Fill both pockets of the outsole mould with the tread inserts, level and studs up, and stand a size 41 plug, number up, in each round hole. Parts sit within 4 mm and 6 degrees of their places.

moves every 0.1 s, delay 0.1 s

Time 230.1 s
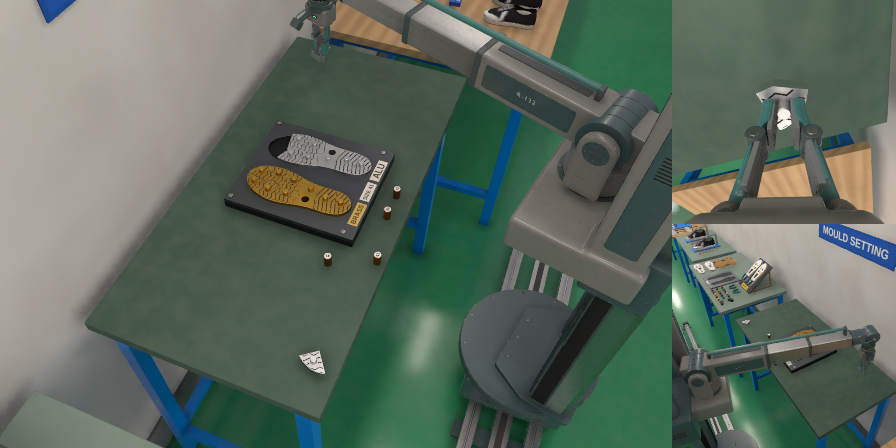C552 R485767609500600501420499560013e504712592

R474499421499455500500
R474500421499455500500
R474500422500456500500
R474500422500456500500
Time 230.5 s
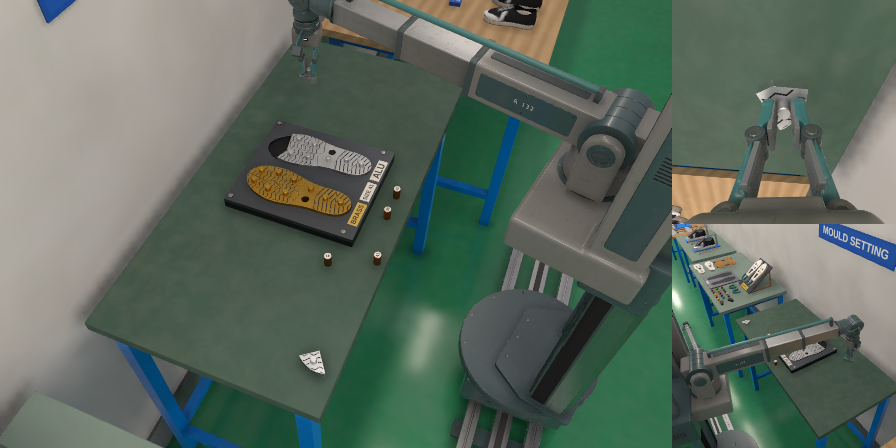C552 R477767584500600500401500515013e498711570

R474500422500456500500
R474500421500455500500
R474501421499455500500
R474504423499457500500
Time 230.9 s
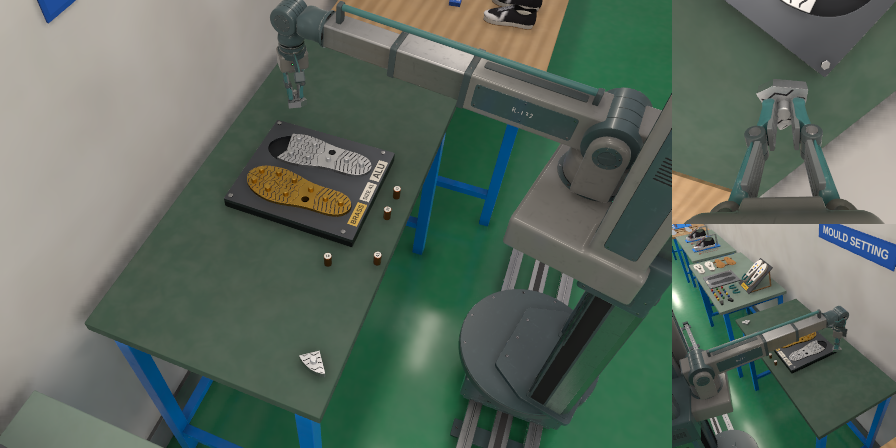C552 R468767560500600501405500468013e491711548

R476507428499459500500
R479510439500465500500
R484511452500473500500
R490509469500483500500
